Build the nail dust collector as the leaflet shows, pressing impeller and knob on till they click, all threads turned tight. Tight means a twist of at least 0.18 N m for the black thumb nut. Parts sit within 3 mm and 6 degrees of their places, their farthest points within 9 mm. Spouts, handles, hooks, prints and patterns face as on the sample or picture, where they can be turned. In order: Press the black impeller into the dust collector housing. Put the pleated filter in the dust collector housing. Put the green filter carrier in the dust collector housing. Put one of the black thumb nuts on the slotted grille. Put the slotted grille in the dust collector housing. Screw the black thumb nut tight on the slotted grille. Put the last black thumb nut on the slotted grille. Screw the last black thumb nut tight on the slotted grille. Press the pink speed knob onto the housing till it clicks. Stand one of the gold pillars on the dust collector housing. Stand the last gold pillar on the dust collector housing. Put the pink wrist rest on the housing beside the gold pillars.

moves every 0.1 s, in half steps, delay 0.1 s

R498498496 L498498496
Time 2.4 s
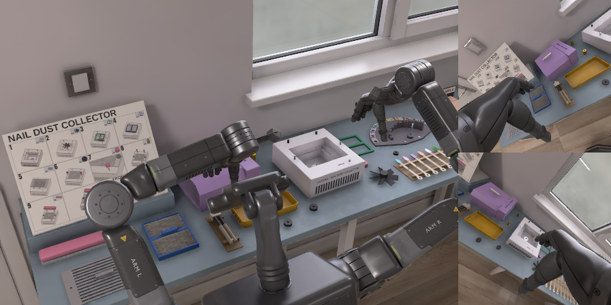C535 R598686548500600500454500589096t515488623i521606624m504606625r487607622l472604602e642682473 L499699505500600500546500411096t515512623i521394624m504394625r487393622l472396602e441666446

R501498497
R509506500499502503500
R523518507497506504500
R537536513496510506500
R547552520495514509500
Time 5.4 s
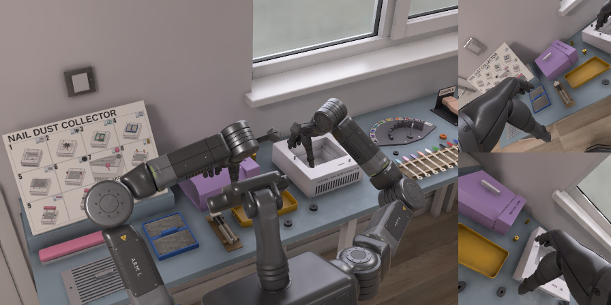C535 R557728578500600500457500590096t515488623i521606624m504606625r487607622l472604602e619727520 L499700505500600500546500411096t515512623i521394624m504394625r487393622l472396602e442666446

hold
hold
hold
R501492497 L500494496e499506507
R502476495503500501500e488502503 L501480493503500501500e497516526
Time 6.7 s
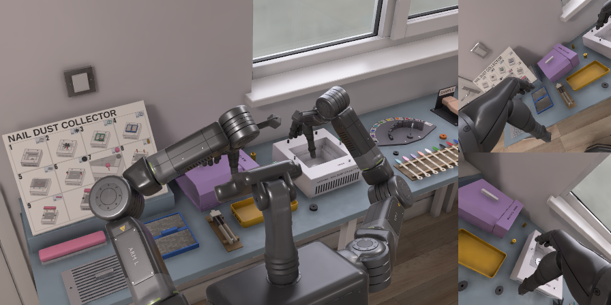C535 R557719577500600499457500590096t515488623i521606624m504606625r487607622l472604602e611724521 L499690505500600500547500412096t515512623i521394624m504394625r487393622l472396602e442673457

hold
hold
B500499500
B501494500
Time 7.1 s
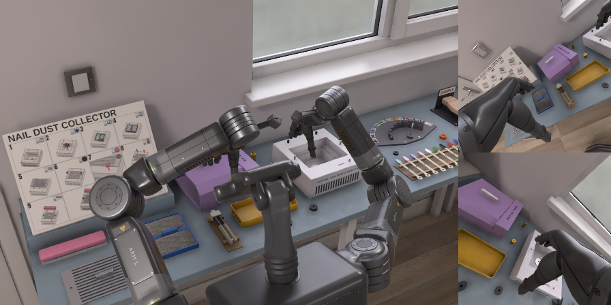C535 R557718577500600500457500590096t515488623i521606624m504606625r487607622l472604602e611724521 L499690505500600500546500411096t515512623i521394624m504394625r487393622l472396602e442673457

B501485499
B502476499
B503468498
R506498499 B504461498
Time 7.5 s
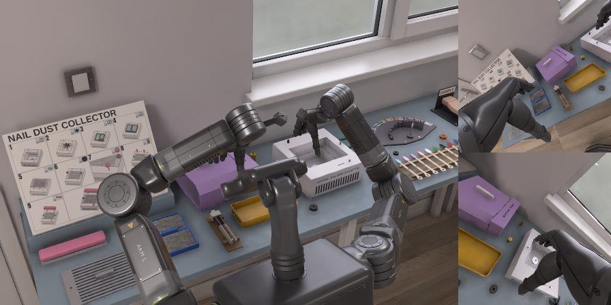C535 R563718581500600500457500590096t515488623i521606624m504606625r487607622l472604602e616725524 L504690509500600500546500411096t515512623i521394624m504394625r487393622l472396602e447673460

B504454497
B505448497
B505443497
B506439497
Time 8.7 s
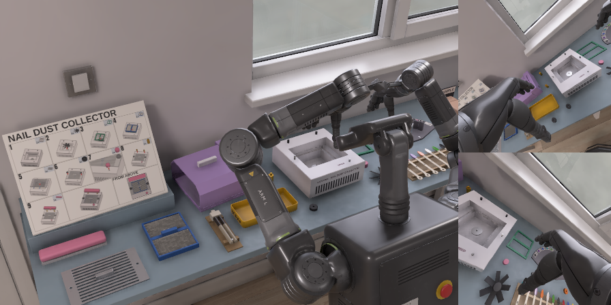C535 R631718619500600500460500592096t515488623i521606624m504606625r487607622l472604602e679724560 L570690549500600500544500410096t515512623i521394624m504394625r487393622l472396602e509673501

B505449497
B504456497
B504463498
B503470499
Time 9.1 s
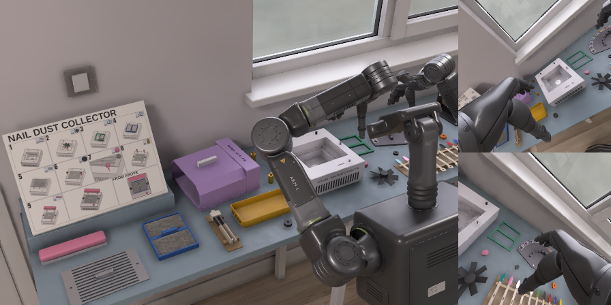C535 R650718630500600500461500592096t515488623i521606624m504606625r487607622l472604602e699724570 L588690560499600500543500410096t515512623i521394624m504394625r487393622l472396602e528673513

B502478499
B501487499
hold
hold
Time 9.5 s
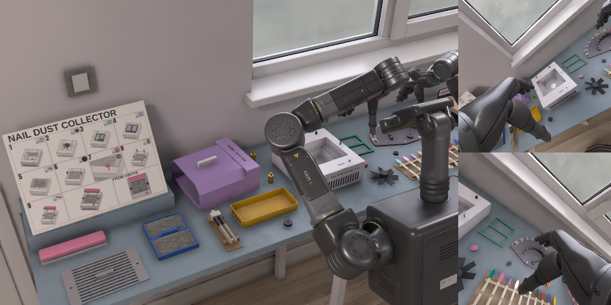C535 R657718634500600500461500592096t515488623i521606624m504606625r487607622l472604602e707724575 L595690564500600500543500410096t515512623i521394624m504394625r487393622l472396602e536673518

hold
hold
L504498500
hold
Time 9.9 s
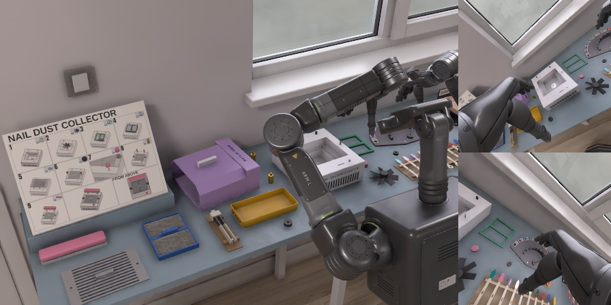C535 R656718633500600500461500592096t515488623i521606624m504606625r487607622l472604602e708724575 L595690564500600500543500410096t515512623i521394624m504394625r487393622l472396602e536673518

hold
hold
R498496496 L498498496
hold
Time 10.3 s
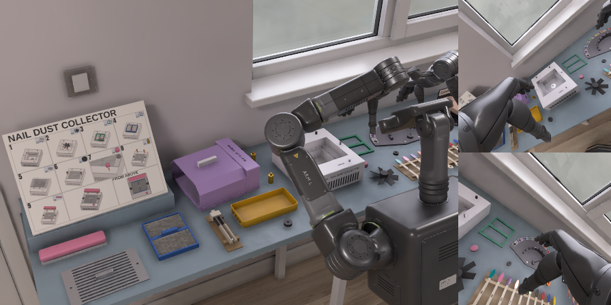C535 R657718634500600500461500592096t515488623i521606624m504606625r487607622l472604602e708724575 L595690564500600500543500410096t515512623i521394624m504394625r487393622l472396602e537673519

Ri501500500r500489501l500498501
Ri502500500m501500500r500458494l502476507
Rm502500500r502436467l506446496
Ri502500500m502500500r503448447l507438468
Rr502477454l504461454
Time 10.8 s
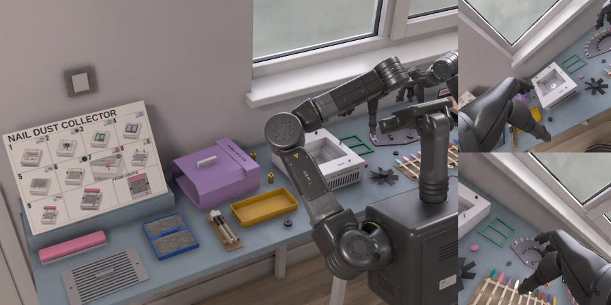C535 R657718634500600500461500592096t515488623i523605624m505606625r488564615l474579609e708724575 L595690564500600500543500410096t515512623i521394624m504394625r487393622l472396602e537673519

Rr501497475l502488462
Rr500500493
Rr500500498
Rr500500498l500500498
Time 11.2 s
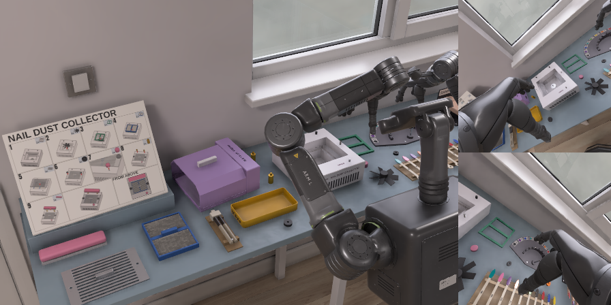C535 R657718634500600500461500592096t515488623i524605624m506606625r490540568l479539562e708724575 L595690564500600500543500410096t515512623i521394624m504394625r487393622l472396602e537673519

Li501500500r500511501l500502501
Li502500500m501500500r500542494l502524507
Lm502500500r502564467l506554496
Li502500500r503552447l507562468
Lr502525453l504539454
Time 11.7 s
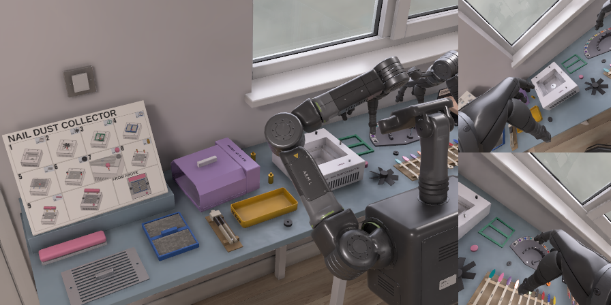C535 R657718634500600500461500592096t515488623i524605624m506606625r490540566l478539560e708724575 L595690564500600500543500410096t515512623i523395624m505394625r488435615l474421609e537673519

Ll501512464
Lr500500493l500500483
Ri500498501 Li500502501r500499497l501500495
R487504502t500506501i500491501m500494500 L486502502t500494501i500509501m500506500l501500497e490498494
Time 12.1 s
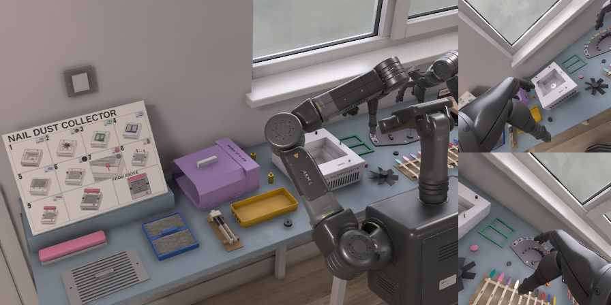C535 R657718634500600500461500592096t515488623i524605624m506606625r490540566l478539560e708724575 L595690564500600500543500410096t515512623i524395624m506394625r490460568l478461563e537673519

R470514508t500511501i500486501m500488500 L465506510t500489501i500514501m500512500e472498482
R444530513t500512501i500488500m500488500 L434514520t500488501i500512500m500512500e452492465
R421542520500502500500t500513500i500490499m500488500 L410520530t500487500i500510499m500512500e437486446
R407552522t500513500i500489500m500488500 L395524535t500487500i500511500m500512500e435484438
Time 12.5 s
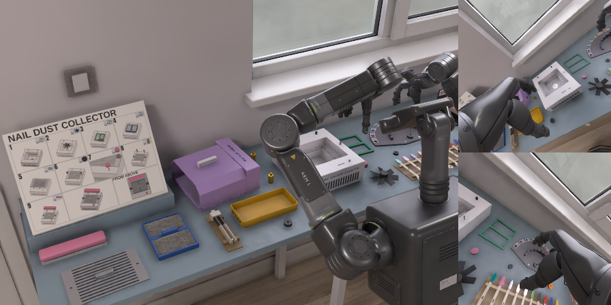C535 R652721635500600500461500592081t515498624i524592626m506596625r490540566l478539560e705726576 L590692566500600500543500410081t515502624i524408626m506404625r490459566l479461560e532672515

R403554520t500513500i500488500m500488500 L389524537t500487500i500512500m500512500e439494443
R416556496502502499500t500512500i500494500m500488500 L391524537t500487500i500513500m500512500
R431558462t500504500i500495500m500495500 L389524537t500489500i500512500m500512500
R460552426t500503500i500497500m500495500 L388526536t500490500i500505500m500512500
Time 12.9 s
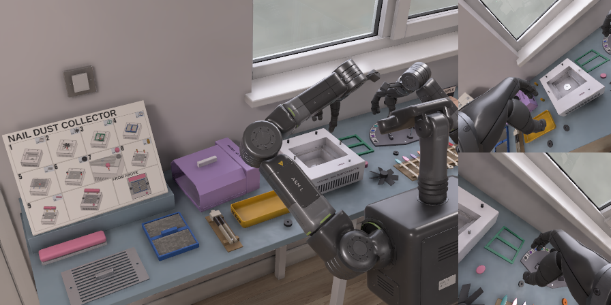C535 R634732639500600500462501592053t515513624i524580625m506582625r490540566l478539560e694730579 L569697574500600500543500410052t515487624i524422625m506418625r490459566l479461560e519671505

R491536402501502502500t500499500i500499500m500499500 L389528533t500492500i500505500m500505500
R514524391t501512499i499495500m500493499r500500499l501500498 L388528525t500498500i500503500m500505500
R523518385500502500500t500502500i500499500m500498500r500499500l501500500e553518472 L388530511t500497500
R523528391t500508499i500495499m500495499r500500499l500500499e564502472 L387534492t500496499i500502499m500504499l500500499
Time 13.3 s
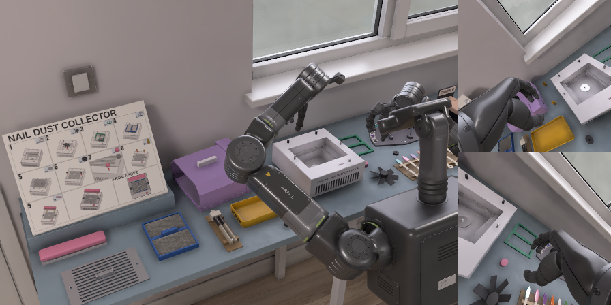C535 R630741623500600501463499593046t515516624i524577625m506577625r490540566l478539560e698738576 L548702582500600500542500409033t515477624i524430625m506428625r490459566l479461560e510679501

R521544406497502499500t499497500i500501500m500502500r500500501l500500501e563502470 L390536473t501485496i499507498m500508497r500500497l500500497
R516556432497502499500 L394538455t500498500i500501500m500501500r500501500l500500499
R509556463 L398538445t501492498i499504499m500504499r500500499l501500499
R504540485 L404538437t499507502i500496501m501496502r500500502l501500501
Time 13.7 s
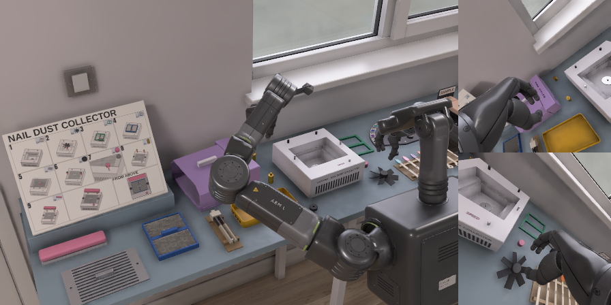C535 R634749605500600501464499593041t515519624i523575625m506575625r490540566l479539560e710740570 L526709578500600500543500410018t516468622i523435624m506435624r490460564l478461558e500687490

R500520496 L405538435500498500500
L406536434m500496501r500500501l500500501
L405536435e475532415
L405538435
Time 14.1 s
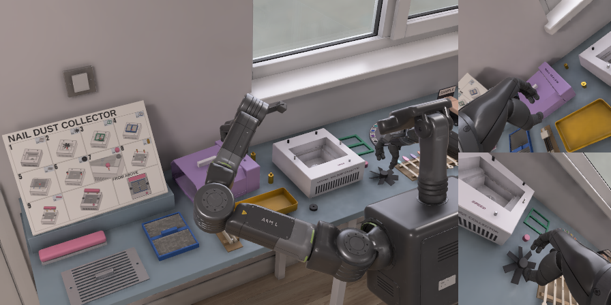C535 R634754603500600500465500594043t515518624i523576625m506576625r490540566l479539560e712742567 L507717567500600500543500410028t515474624i523431625m507432625r490460566l479461559e492696474

L405538435
L406538434
R502498499 L407536436
L408536438
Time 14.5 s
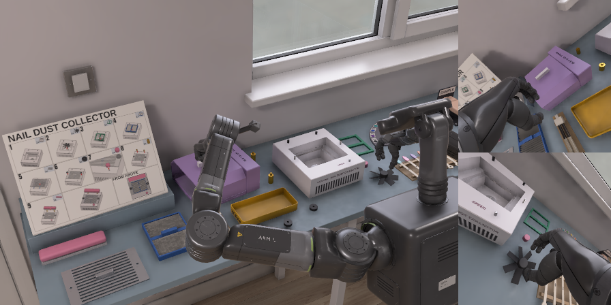C535 R634754603500600500465500594043t515518624i523576625m506576625r490540566l479539560e712742568 L488725554500600500543500410029t515475624i523431625m506431625r490460566l479461559e489702458

L405536437
L405538437
L408540438
L420552443
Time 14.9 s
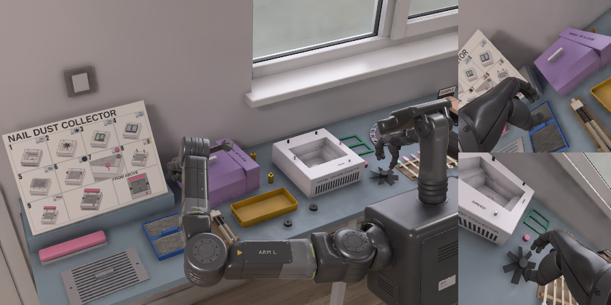C535 R634754603500600500465500593043t515518624i523576625m506576625r490540566l479539560e712742568 L470733543500600500543500410029t515475624i523431625m506431625r490460566l479461559e489708446

L434570454
L457576470e505512473
L479568484e504504480
L495544494
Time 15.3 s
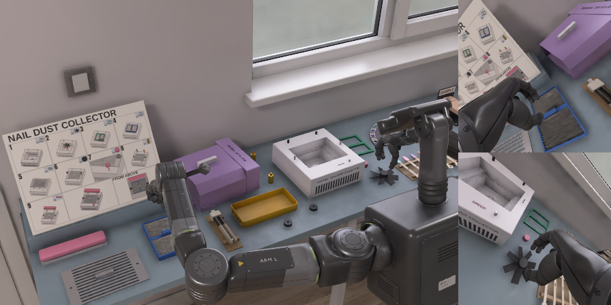C535 R634754603501600500465500594043t515518624i523576625m506576625r490540566l479539560e712742567 L456745534500600500543500410029t515475624i523431625m506431625r490460566l479461559e490711438

hold
hold
L504496500
hold
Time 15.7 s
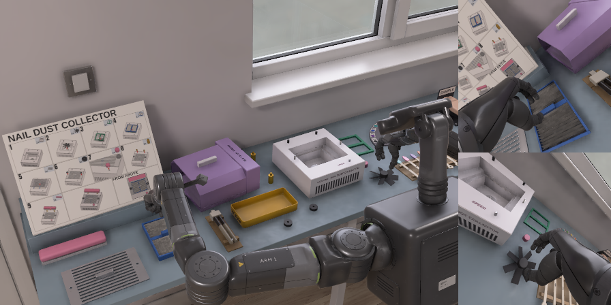C535 R634754603501600500465500594043t515518624i523576625m506576625r490540566l479539560e712742567 L455752533500600500543500410029t515475624i523431625m506431625r490460566l479461559e490711437

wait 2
R503500501 L504496498
L504494498
hold
R504498500
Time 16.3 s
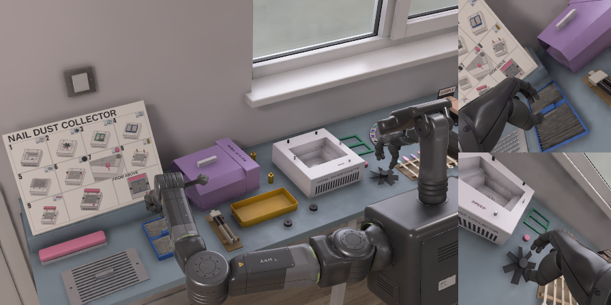C535 R634754603500600500464500593043t515518624i523576625m506576625r490540566l479539560e712742567 L455751533500600500543500410029t515475624i523431625m506431625r490460566l479461559e490711437

hold
hold
R502518499
R502536499
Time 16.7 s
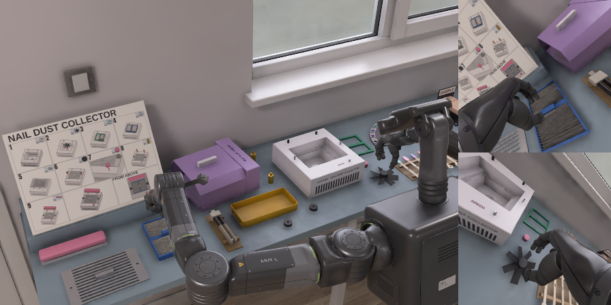C535 R634754603500600500465500593043t515518624i523576625m506576625r490540566l479539560e712742567 L455751533500600500543500410029t515475624i523431625m506431625r490460566l479461559e490711437

R502548499
R502544499
R502536499
R502526499
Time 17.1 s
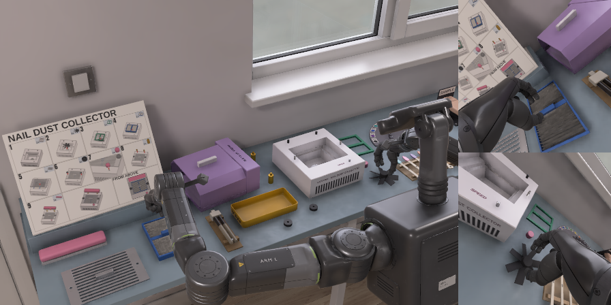C535 R634762603501600500465500593043t515518624i523576625m506576625r490540566l479539560e714744565 L455751533500600500543500410029t515475624i523431625m506431625r490460566l479461559e490711437

R502514499
hold
hold
hold
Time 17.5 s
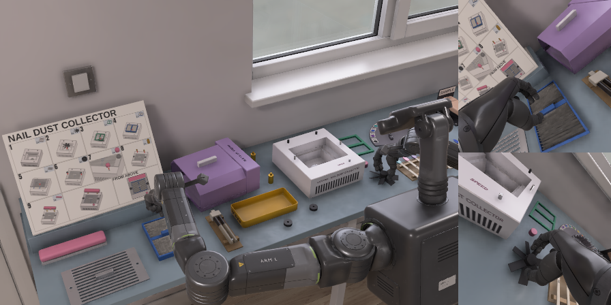C535 R634766603500600500465500594043t515518624i523576625m506576625r490540566l479539560e715746563 L455751533500600500543500410029t515475624i523431625m506431625r490460566l479461559e490711437

Rt500505500i500495500m500496500
hold
Rm500496500
Rt500503500i500495500m500496500
Rt500503500i500495500m500496500
